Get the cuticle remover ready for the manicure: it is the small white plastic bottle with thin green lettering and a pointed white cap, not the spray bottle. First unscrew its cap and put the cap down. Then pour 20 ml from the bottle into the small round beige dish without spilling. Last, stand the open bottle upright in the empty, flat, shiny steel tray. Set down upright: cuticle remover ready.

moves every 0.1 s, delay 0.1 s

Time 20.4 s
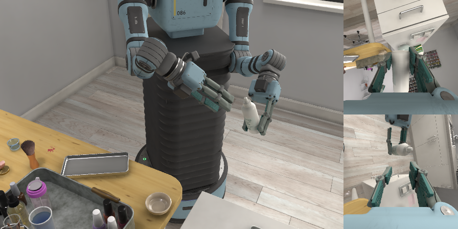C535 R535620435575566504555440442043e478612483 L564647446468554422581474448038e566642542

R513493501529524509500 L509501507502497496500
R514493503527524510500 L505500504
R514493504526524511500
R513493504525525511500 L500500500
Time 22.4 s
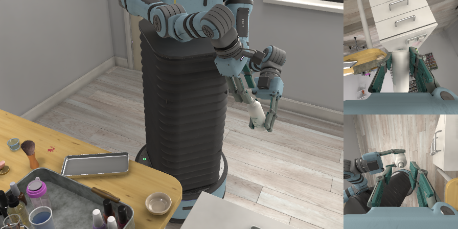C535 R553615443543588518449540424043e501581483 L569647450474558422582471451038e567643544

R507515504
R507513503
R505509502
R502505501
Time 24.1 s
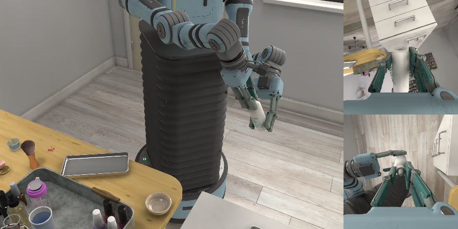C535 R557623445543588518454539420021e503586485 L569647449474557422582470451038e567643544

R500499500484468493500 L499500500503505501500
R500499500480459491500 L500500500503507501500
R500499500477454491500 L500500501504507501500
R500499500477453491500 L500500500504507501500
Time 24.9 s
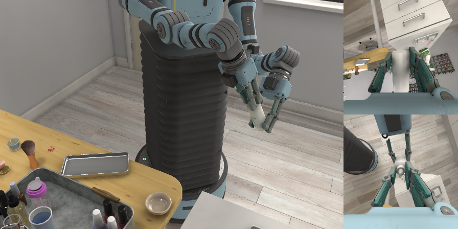C535 R557623445542589518570481431021e503586485 L569647450458562434572478434038e576639539

R500498500477453490500 L500500500504506501500
R500499501477452490500 L500500500504506502500
R500499501477452490500 L500500500504506502500
R500499501477452490500 L500500500505506502500
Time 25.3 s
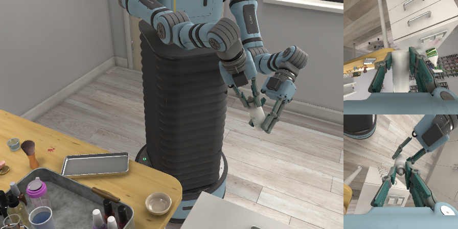C535 R557623445543589518590456504021e503586485 L569647450450565442564482425038e580636536

R500498501478453490500 L500500500504506502500
R500498501478452490500 L500500499504506502500
R500499501477452490500 L500500499504506502500
R499499501477451490500 L500500500504506502500
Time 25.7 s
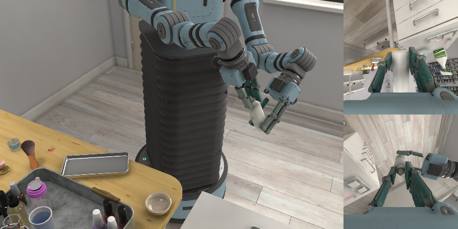C535 R557623445543589517553460575021e503586485 L569647450443567452556488418038e584632531

R499499501478452490500 L500500500504505502500
R499499501478452490500 L500500500504506502500
R499498501477452491500 L500500500503506502500
R499499501478453491500 L501500500503506501500
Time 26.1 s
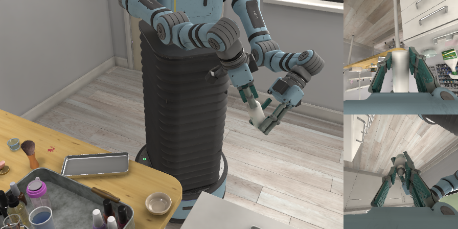C535 R557622445543588517482490598021e503587485 L568647450437567462547494412038e586626527

R499499501478452491500 L501500500504506501500
R499498500477452491500 L500499499504506501500
R499498500477453491500 L500499500503506501500
R499499500477453490500 L501500500503506501500
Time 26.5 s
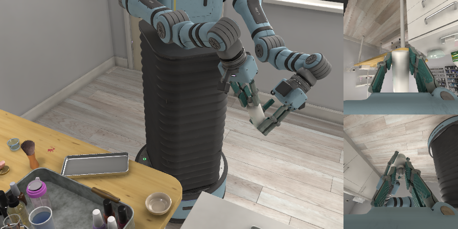C535 R557622445543589518423526558021e503586485 L568647449432568472538500408038e588619522

R499499500477453490500 L501500500503506501500
R499499500479457492500 L500500500503505501500
R499498500482464493500 L500500501503504501500
R500498500488475494500 L501499501502503500500
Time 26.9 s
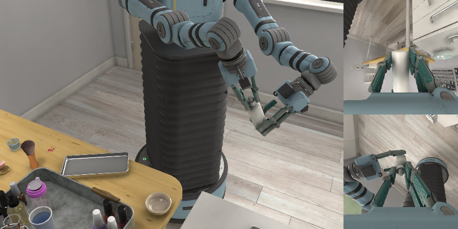C535 R557622445542589518412545487021e503586485 L568648449428567481529505405038e589611517

R500499500493485497500 L500499500501502500500
R498498500496492499500
R498496500 L500499500
R498497500
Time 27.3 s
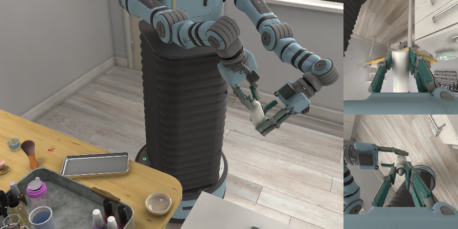C535 R556621444543589518419546464021e503585485 L569648450428567484527507404038e590605515

hold
hold
hold
R499498500
R496496499
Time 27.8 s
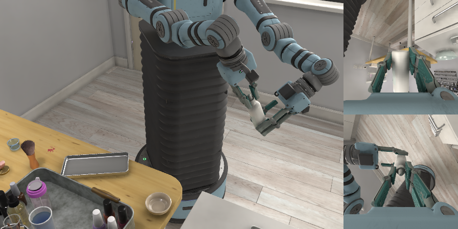C535 R556621444543589518419546465021e502585485 L569648450428567484527506404038e590606515

R490496497
R483500495500501500500
R474509491502504501500
R467517487503507503500
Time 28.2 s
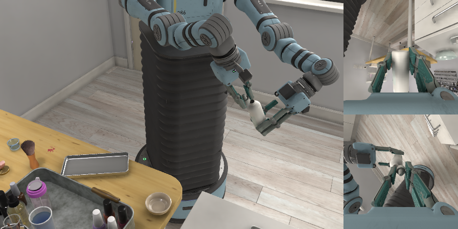C535 R550620442543589517418546466021e500587484 L569647450428567484527506404038e590606515

R462525484504513505500
R458531481505520508500
R457534480506524510500 L498499499
R456535481507527511500 L496499497499499501500
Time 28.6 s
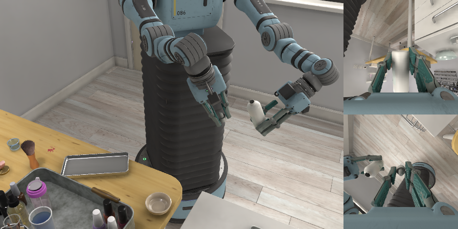C535 R533632435539591514409540490021e492595481 L569647450428567484527506404038e590606515

R455534483506528511500 L492499494498497503500
R453534485505529512500 L487499491497496504500
R454532488504528512500 L483498488496494505500
R455530489504529512500 L480498486495493507500
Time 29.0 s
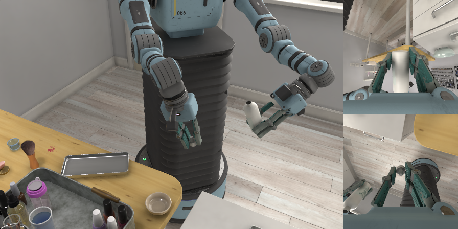C535 R513647427529595509409525533021e483601480 L564647446426564479531505405038e588607515

R457527491504529512500 L479498485495493507500
R458526493503530512500 L478498484495492507500
R461523495501530512500 L479498484495492507500
R464520496500530512500 L479499484495492507500
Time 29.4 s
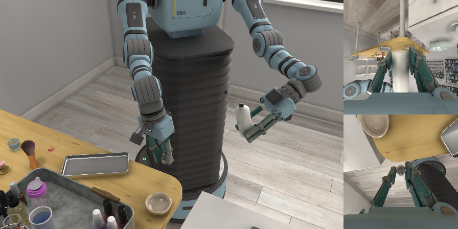C535 R495659424516599505429508570021e476605480 L555646439423554467541502409038e584612517

R471517497500529510500 L479498484494491507500
R478515498499526509500 L478498484494491507500
R486514498499518507500 L479498484495492507500
R493515499499511504500 L480498485495492507500
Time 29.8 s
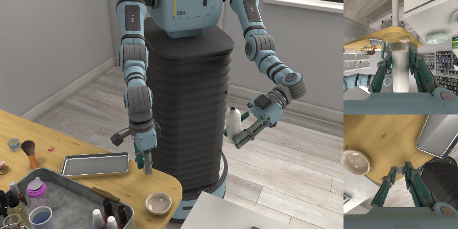C535 R483667422503600501462500593021e472610481 L545646432422543454551500414038e578617518

R498515499499506502500 L480499484495492507500
R500514499499502501500 L480499484495492507500
R500509499 L482498487495493506500
R500506500 L484498489496493505500
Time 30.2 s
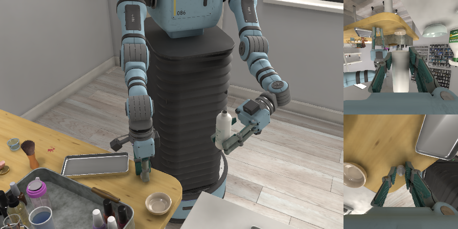C535 R482673422500600501470500595021e473609481 L536645425424531443560500420038e572617517

L489499492497495503500
L494500495498497501500
hold
hold
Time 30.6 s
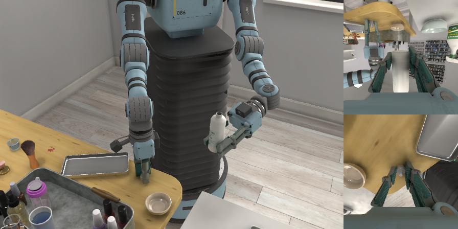C535 R482674422500600500469500595021e473609481 L532645422427526437565500424038e569618517

hold
R500501501500500500512
hold
hold
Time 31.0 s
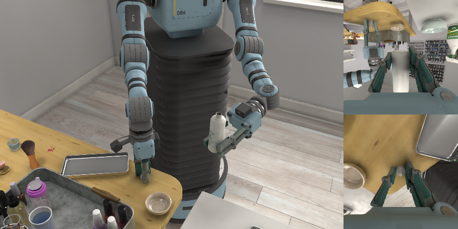C535 R482674422500600500469500595028e473610481 L532645422427526437565500424038e568618517

R500500500 L500499500
R500499500500500500530
R500495500
R500490500
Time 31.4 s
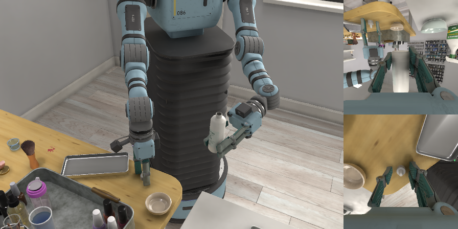C535 R482674422500600500469500595049e473609481 L532645422427526437565499424038e568618517

R501483500500501498500 L500500500500500501500
R502478500499504495500
R503477500499508490500
R506479500498511484500
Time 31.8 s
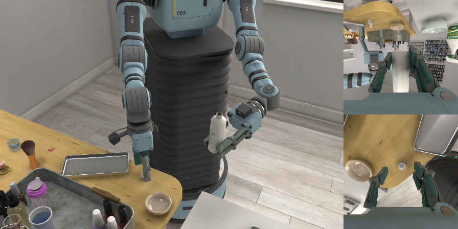C535 R482666422505600498474503596063e471611482 L532645422427525437565500424038e569617517

R512482499497514478500
R518483499496515473500
R526478500496514470500
R532472501496512469500
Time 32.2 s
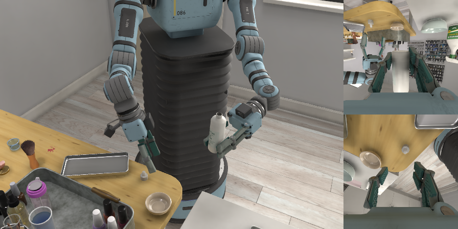C535 R489657421537592488498514599063e462618485 L532645422427525437565500424038e569617517

R536466503497510468500
R540461506499509467500
R540458507500508467500
R539457508501506468500
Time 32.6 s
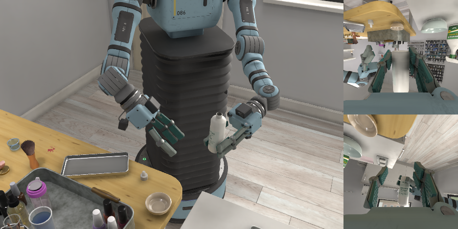C535 R505642423571566476520513597063e455625491 L532645422427525437565500424038e569617517

R536464506501504473500
R534473504501503478500
R531487499501502485500
R529498496501501491500
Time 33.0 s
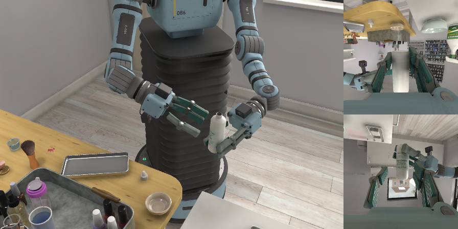C535 R520629425588539472530502595063e457630495 L532645422427525437565500424038e569617517

R526503494
R522506494
R515505496
R508502498500500500462
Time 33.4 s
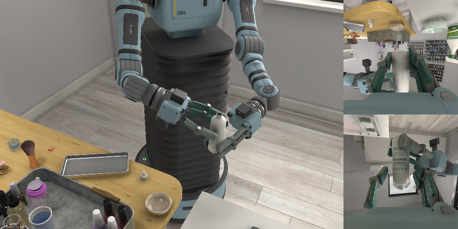C535 R530630423590534472530500596063e465630494 L532645422427526437565500424038e569617517

R503501499
R501500500
hold
hold
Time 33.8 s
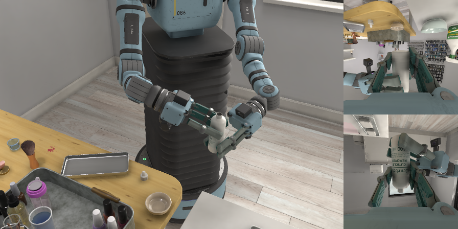C535 R532631422590534472530500595038e467629494 L532645422427526437565500424038e569617517

hold
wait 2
L499499500500500500517
hold
L500500501
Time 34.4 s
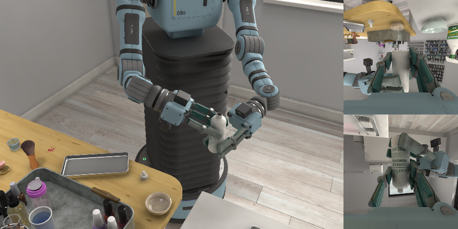C535 R532631422590534472530500595037e467629494 L532645422427526437565500424048e569617517

hold
R499499501 L502499502500500500512
R496499501 L505497504
R492499502500501499500 L510495508
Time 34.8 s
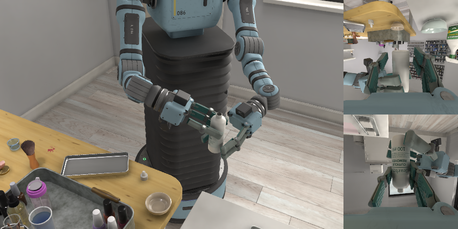C535 R531631422590534472530500595037e467629494 L532645423427526437565500424068e569618517

R487499502501504499500 L516492514
R484500499503507498500 L522489519
R484503495505511496500 L526487523
R485506491506516495500 L526487524
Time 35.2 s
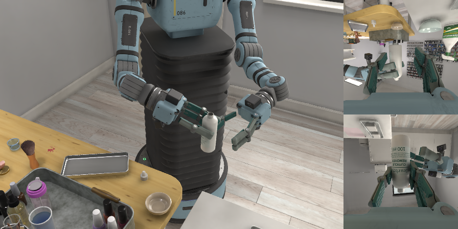C535 R525631422588533466537496593037e463631496 L541641429427526437566500425068e570626524

R486508488508519494500 L524488522
R486509486509521493500 L519490517
R486510485509522494500 L511494510
R486510485509522494500 L506497505
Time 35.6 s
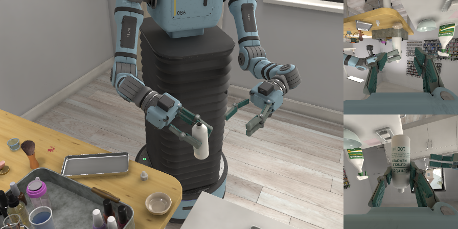C535 R519634416578531446561480577037e460636502 L550636438427526436566500425068e576633531

R487510485509522493500 L502499502
R487510486509522493500
R486510486509522494500
R486510486509522494500
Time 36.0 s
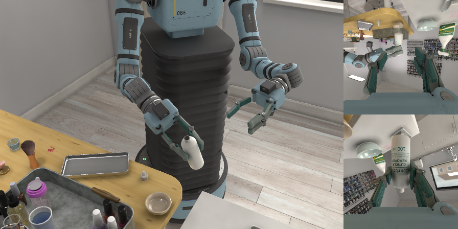C535 R513639410561533428579464550037e462639506 L551636439427526437565500424068e577633531

R487510486509522494500
R487510486509522494500
R486510487509522494500
R486510487509522494500
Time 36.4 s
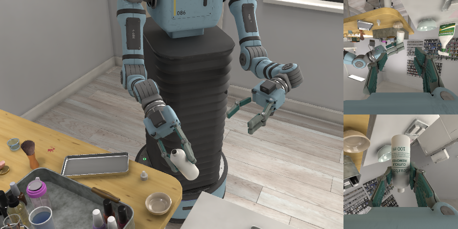C535 R507644403540539417585451518037e468640506 L551636439427526437565500424068e577633531

R487510487509522494500
R488510488509520493500
R490511491509517491500
R494512494509512488500
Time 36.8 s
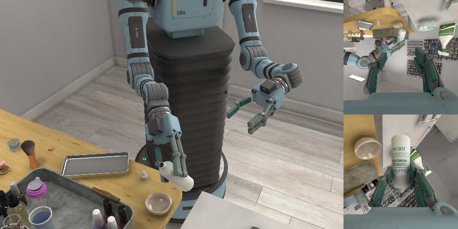C535 R502648398519548414580442485037e474637503 L551636439427526437565500424068e577633531

R498514496507508485500
R501513499506504482500
R502511501505501481500
R502510501504500481500
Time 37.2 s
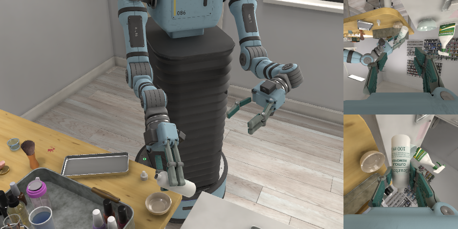C535 R501654396522552417562427470037e473635501 L551636439427526437565500424068e577633531

R502507501504500483500
R502504501503499488500
R501502501502499492500
R500501501
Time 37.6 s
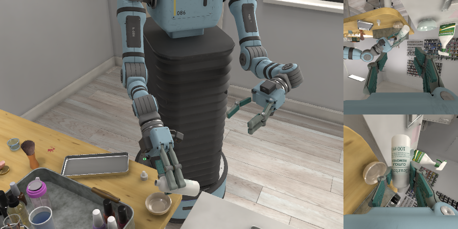C535 R502657396534550420545417467037e469635500 L551636439427526437565500424068e577633531

R500500501500500498500
hold
R501499500500500500500
hold
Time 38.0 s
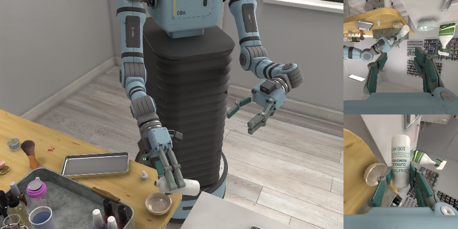C535 R502657396535549420542416466037e468635501 L551636439427526437565500424068e577633531

hold
hold
R500502501501500493500
R501504501503500487500
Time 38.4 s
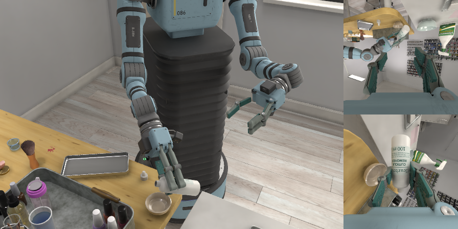C535 R502657396536549421541415466037e468635500 L551636439427526437565500424068e577633531

R500505500503500485500
R499504500503500486500
R499504501503500487500
R499503501502500489500
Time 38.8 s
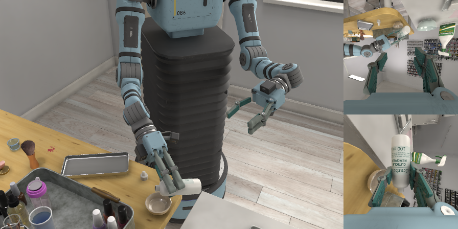C535 R502660396546544423522410462037e465635500 L551636439427526437565500424068e577633531

R500501500502500491500
R500501500502500493500
hold
hold
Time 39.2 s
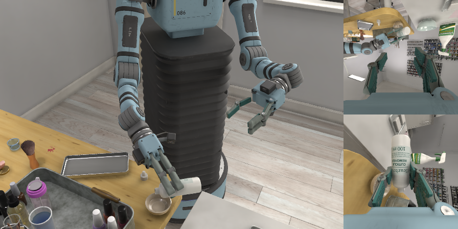C535 R502661396551540424510409459037e463634500 L551636439427526437565500424068e577633531

hold
hold
hold
hold
